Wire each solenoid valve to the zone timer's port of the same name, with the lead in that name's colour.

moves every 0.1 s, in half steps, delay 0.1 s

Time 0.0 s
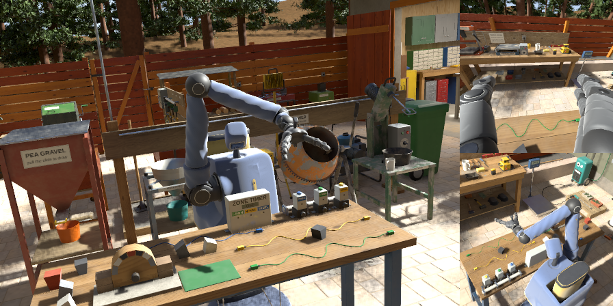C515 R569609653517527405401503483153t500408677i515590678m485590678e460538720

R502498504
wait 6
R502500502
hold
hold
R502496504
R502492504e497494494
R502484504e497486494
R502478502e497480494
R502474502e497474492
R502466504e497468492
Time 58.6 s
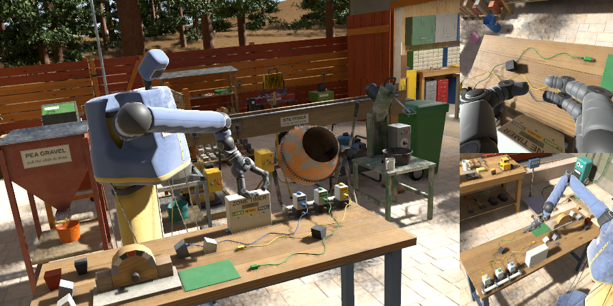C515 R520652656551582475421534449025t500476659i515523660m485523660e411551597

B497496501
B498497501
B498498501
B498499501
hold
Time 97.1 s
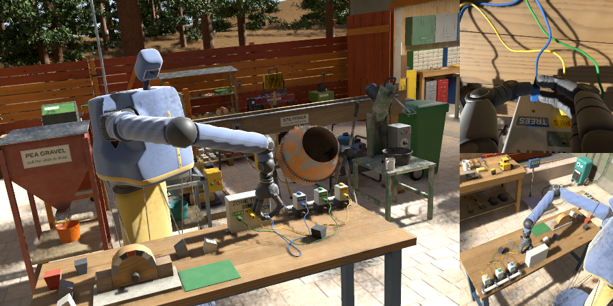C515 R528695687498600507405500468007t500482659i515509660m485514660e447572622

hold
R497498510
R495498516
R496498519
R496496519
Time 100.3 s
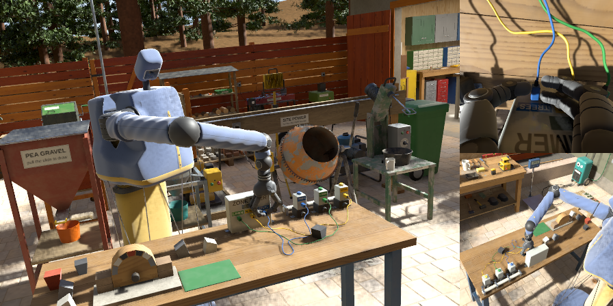C515 R526692693499600506406501467020t500478659i515521660m485520660e448570622

R508444469489502477500t500498500i500502500m500502500
R512432457485502469500t500491500i500509500m500509500
R513428448484502464500t500486505i500518509m500517509
R517426439482502460500t500483514i500518516m500518516
R518432434482502460500t500476516i500524515m500524515
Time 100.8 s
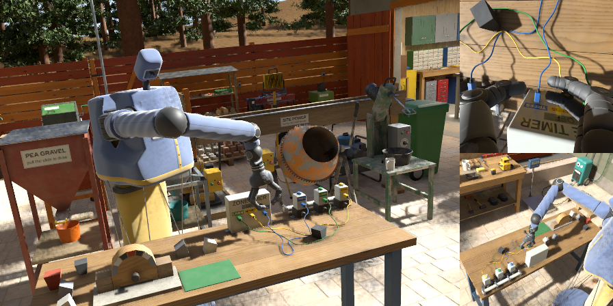C515 R530675681525597494408522467047t500465662i515535666m485535666e434557612

R519444437484502464500t500474511i500525508m500525508
R518456441485502469500t500478505i500521503m500521503e445488467
R516470447488502476500m500513501
R515482456492502484500t500495500
R511490468497502490500t500498500
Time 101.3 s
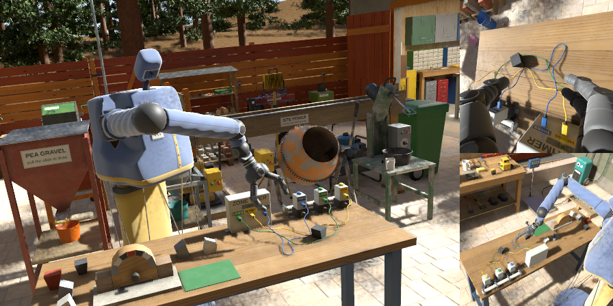C515 R535663663551584482417543465109t500434677i515565678m485565678e421554605

R507494480498500496500
R503496492
R500498500
hold
hold
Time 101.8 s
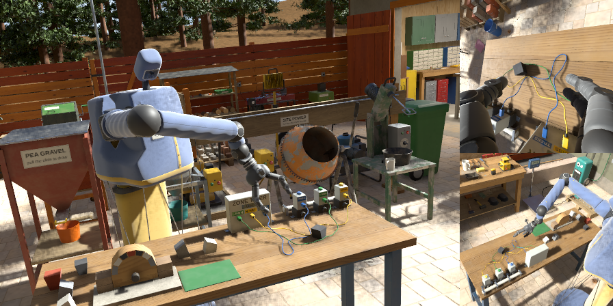C515 R537662659553582480418545464111t500432677i515566678m485566678e418555603

hold
hold
hold
hold
hold
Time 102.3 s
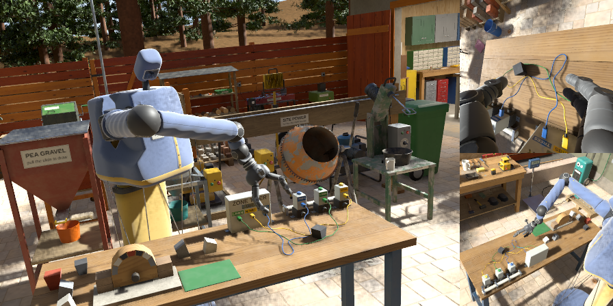C515 R537662659554582480418545464111t500432677i515566678m485566678e418555603

hold
hold
hold
hold
hold
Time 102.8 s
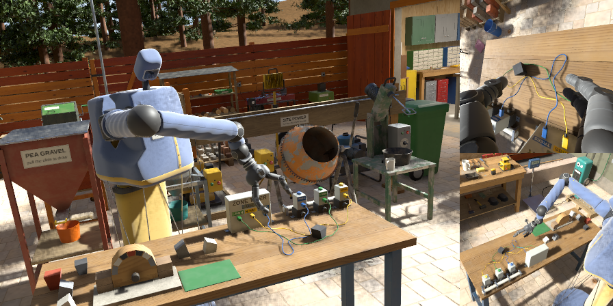C515 R537662659553582480418545464111t500432677i515566678m485566678e418555603

done
